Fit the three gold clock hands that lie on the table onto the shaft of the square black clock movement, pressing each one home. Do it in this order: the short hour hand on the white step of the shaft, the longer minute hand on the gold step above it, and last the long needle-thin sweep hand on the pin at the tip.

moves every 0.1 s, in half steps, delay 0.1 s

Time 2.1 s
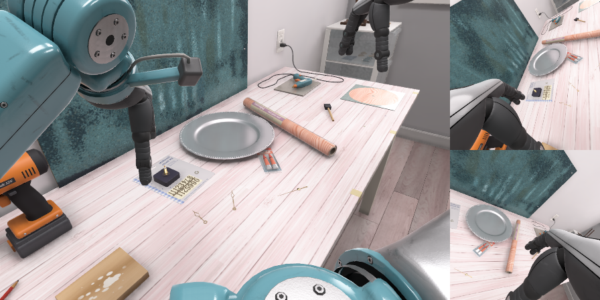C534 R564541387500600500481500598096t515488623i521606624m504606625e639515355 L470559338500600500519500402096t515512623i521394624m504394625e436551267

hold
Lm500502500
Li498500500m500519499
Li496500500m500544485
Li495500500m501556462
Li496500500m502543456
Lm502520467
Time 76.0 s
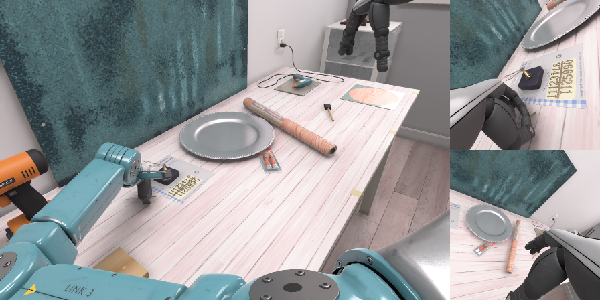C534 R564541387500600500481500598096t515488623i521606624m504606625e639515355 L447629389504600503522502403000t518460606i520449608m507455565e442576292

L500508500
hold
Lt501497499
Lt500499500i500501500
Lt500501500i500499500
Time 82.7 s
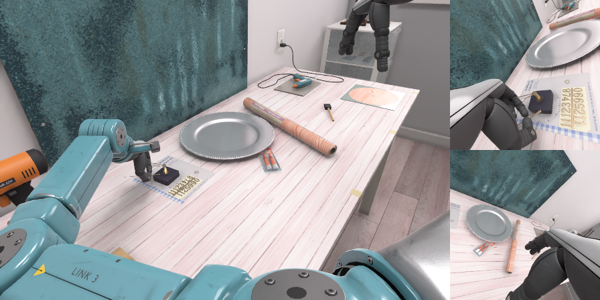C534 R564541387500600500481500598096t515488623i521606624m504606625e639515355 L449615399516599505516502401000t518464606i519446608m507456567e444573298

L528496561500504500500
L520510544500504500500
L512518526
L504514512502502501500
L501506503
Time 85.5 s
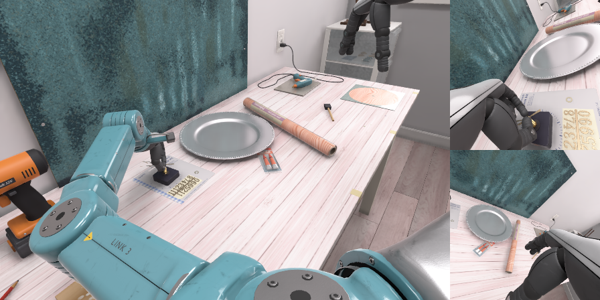C534 R565541387500600500481500598096t515488623i521606624m504606625e639515355 L454618411516599505512503401000t518464606i519446607m507456565e453575313

hold
Lt501492497i499508497
Lt501495499i501505499m500500501
Lt501497500i500502500m500501503
L498528496m500501504e498500496
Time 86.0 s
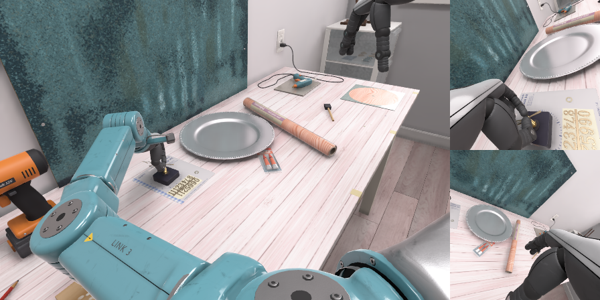C534 R565541387500600500481500598096t515488623i521606624m504606625e639515356 L454619411517598506512503401000t518464605i519447606m507455563e453575313

L499530494m500501504e498502496
L499532494t500497500i501504500m500500504
L497534493
hold
hold
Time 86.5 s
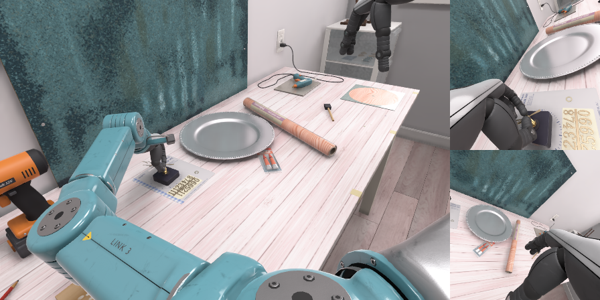C534 R565540386500600500481500598096t515488623i521606624m504606625e639515356 L454619411517598506513504401000t518464604i520446606m507456569e452575313

hold
L498524496
L499514497
L500506500
L500500500i500504500
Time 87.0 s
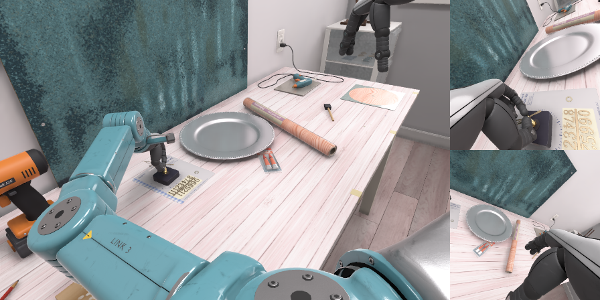C534 R565541387500600500481500598096t515488623i521606624m504606625e639515356 L454619411516599505512503401000t518464605i520446606m507456569e452574313

L500496500m500500499
L500494500m500500498
L500494500
Lm500500498
Lm500500498
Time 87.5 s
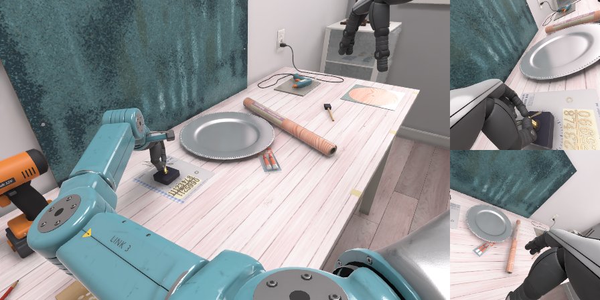C534 R564541387500600500481500598096t515488623i521606624m504606625e639515355 L454618411516599504512502401000t518465606i519447608m507456568e453574313

hold
hold
L500504500m500500501
L500508500i500502499
Lt500499500i500501500
Lt500501500i500499500m500500499
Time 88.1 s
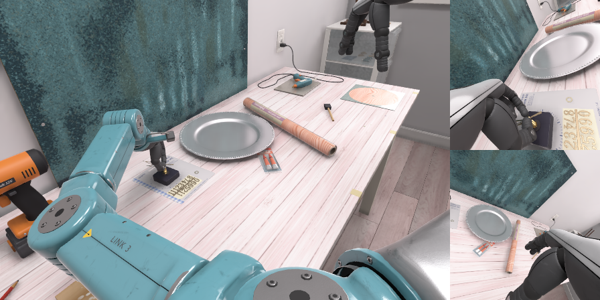C534 R564541387500600500481500598096t515488623i521606624m504606625e639515355 L454618411516599504512502401000t518465606i519447608m507456567e453574313

Lt500502500i500498500m500500499
Lt500503500i500497500
L500502500t500503500i500497500
Lt500503500i499494500m500500503
Lt500501500m500501505
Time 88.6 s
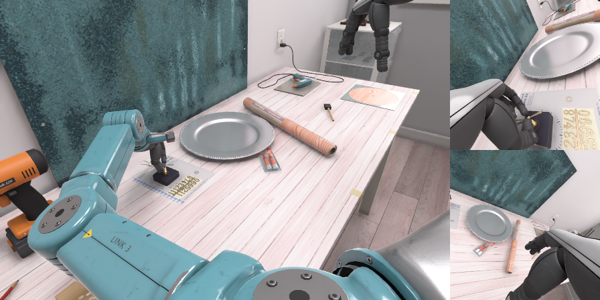C534 R564541387500600500481500598096t515488623i521606624m504606625e639515355 L454619411516599504512502401003t517468606i519444608m507456566e453574313

Lt500499500i499496500m499500506
Lm499500505
hold
Lm500500502
hold
Lm500500501
L501500498
L500496496
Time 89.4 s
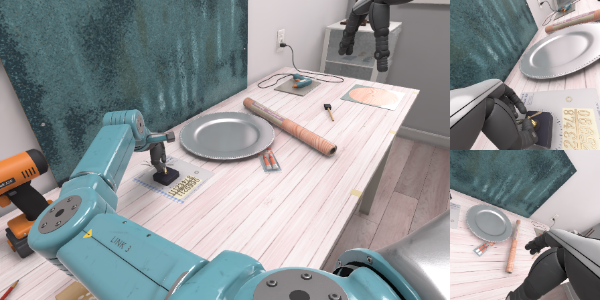C534 R564541387500600500481500598096t515488623i521606624m504606625e639515355 L454619411516599504512502401004t517467606i518439608m506456574e453574313

L500484496
L500466496
L503442488
L510428473
L521428445
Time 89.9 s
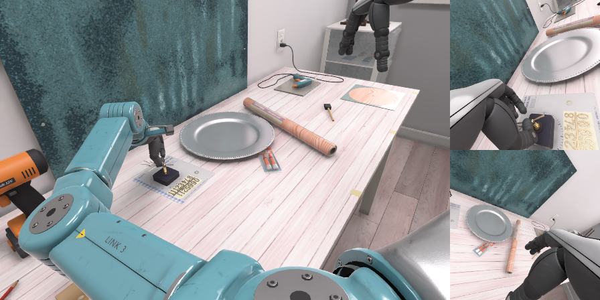C534 R564541387500600500481500598096t515488623i521606624m504606625e639515355 L455612409516599504512502401004t517467606i518439608m506457574e451572311

L530440420
L532454414e459478426
L530462420498500499500
L526472438
L517482459
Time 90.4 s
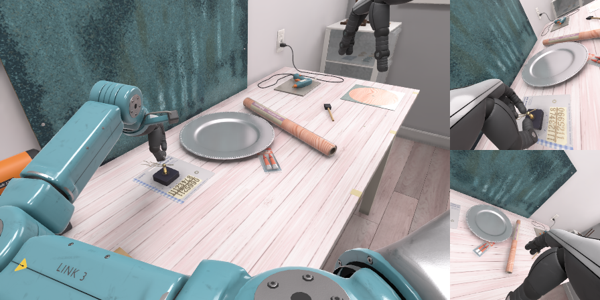C534 R564541387500600500481500598096t515488623i521606624m504606625e639515355 L462596391516599505513503401004t517467606i518439608m506457574e441566296

L509492479
hold
hold
hold
L500500500
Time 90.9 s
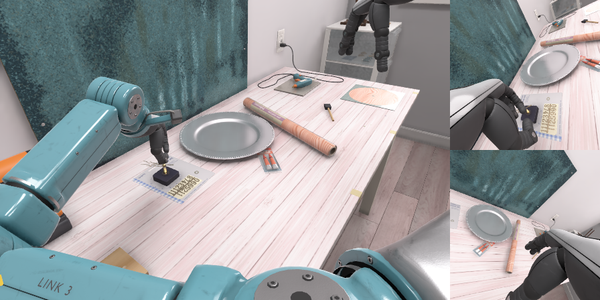C534 R564541387500600500481500598096t515488623i521606624m504606625e639515355 L464594385516599504513502401004t517467606i518439608m506457574e440565291

hold
hold
hold
hold
hold
